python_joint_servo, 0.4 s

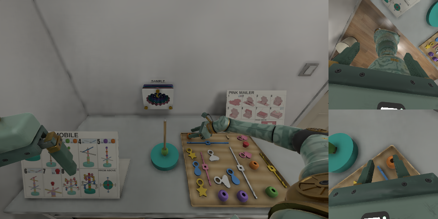R joints 34 72 -53 82 -64 34 -73, 516 -435 78, 61 44 -66, 59 -81 0, 47. L joints 142 36 -106 123 158 -98 109, 326 123 398, 0 0 -100, 0 -100 0, 110. Torso joints 361. Base. Head -27 34. Camera 137 -41 615, 73 -38 -57, -46 -89 0
right.servo_j([0.588, 1.251, -0.918, 1.427, -1.115, 0.587, -1.282])
right.gripper.move(0.047)
left.servo_j([2.485, 0.624, -1.857, 2.149, 2.762, -1.716, 1.903])
left.gripper.move(0.110)
torso.move(0.361)
base.move(0.000, 0.000, 0.000)
head.move(-0.478, 0.600)

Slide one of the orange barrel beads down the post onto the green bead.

right.servo_j([0.583, 1.244, -0.903, 1.372, -1.096, 0.581, -1.279])
base.move(0.000, 0.000, 0.001)
